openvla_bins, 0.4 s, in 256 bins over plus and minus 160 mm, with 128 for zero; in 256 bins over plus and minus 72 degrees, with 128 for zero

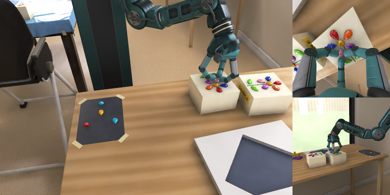R 241 -61 765, 2 81 59, -56 -48 68, 16, tips 0 -15 137, 14 8 137, -14 8 137. Base. Camera 1299, -5 -76 -64

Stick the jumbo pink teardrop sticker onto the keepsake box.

127 129 128 133 129 126 7 128 129 127 126 126 127 130 126 127 128 128 128
